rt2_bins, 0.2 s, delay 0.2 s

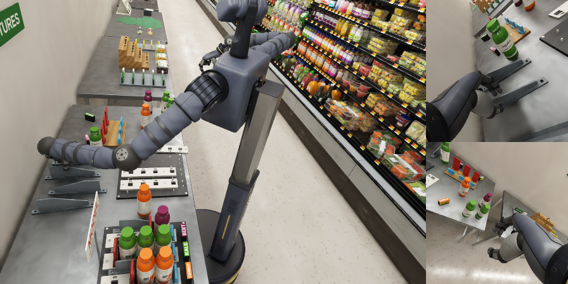R 365 -430 317, 1 -1 -100, 91 42 0, 38, tips 15 20 124, 24 74 126, 6 73 125, -10 40 66, -22 39 60. L 556 436 66, 0 0 -100, -66 76 0, 21, tips 15 -28 124, 23 -64 125, 6 -64 125, -10 -40 66, -21 -39 59. Base. Camera -276 974 921, 28 -76 -59, -88 -45 16

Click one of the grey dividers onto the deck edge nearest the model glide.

0 128 128 128 128 128 128 153 128 128 128 128 128 128 128 128 128 128 128 128 128 128 128 128 128 128 128 128 128 230 128 126 128 128 130 128 128 130 128 128 128 128 128 128 128 128 128 128
